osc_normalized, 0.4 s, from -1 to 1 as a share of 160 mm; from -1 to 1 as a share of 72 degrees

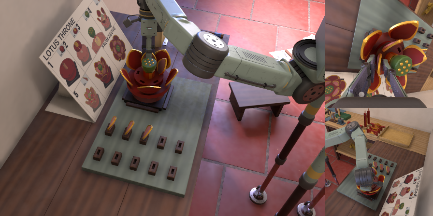R 729 -51 153, -11 33 -94, -28 90 35, 19. Base. Camera 486 835 971, 13 -63 -76, -97 -26 5

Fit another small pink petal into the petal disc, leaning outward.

[0.006, -0.024, 0.052, 0.000, 0.000, 0.000, 0.68, 0.000, 0.000, 0.000]
